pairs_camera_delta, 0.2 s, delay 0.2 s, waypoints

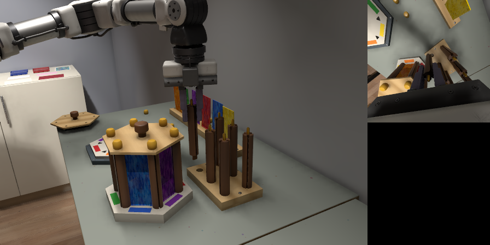R 19 -16 701, 5 93 35, 100 -5 -2, 20. Base. Camera 388, -5 -93 -35

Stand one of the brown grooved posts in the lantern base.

position x=-71 y=-37 z=+50 rotation rx=-1.2 ry=-14.5 rz=-5.1 grip=-10 | base forward=+0 left=+0 turn_left=+0.0
